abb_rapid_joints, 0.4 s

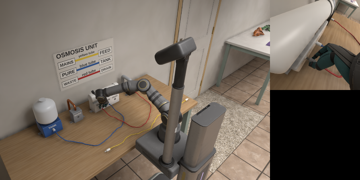R joints 8 65 55 71 99 -75 -23, 611 146 50, 38 27 -88, 1 -96 -29, 4, tips 13 28 104, 13 50 105, 6 38 52. Torso joints 556. Base. Camera -493 802 1074, 61 -56 -56, -66 -75 2
MoveAbsJ [8.0,64.9,55.2,70.7,98.5,-75.2,-23.1], vmax, fine, tool0;
g_MoveTo 3.6;
Set_thumb [12.5,28.0,104.3];
Set_index [13.2,49.9,105.4];
Set_middle [5.6,38.5,52.1];
Set_torso [555.5];
Set_base [0.0,0.0,0.0];

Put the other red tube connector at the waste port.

MoveAbsJ [7.2,65.8,55.0,68.3,98.4,-75.3,-24.4], vmax, fine, tool0;
g_MoveTo 0.0;
Set_thumb [17.8,55.3,91.2];
Set_index [19.2,22.9,91.4];
Set_middle [5.6,38.5,52.0];
Set_base [0.1,-0.2,0.0];
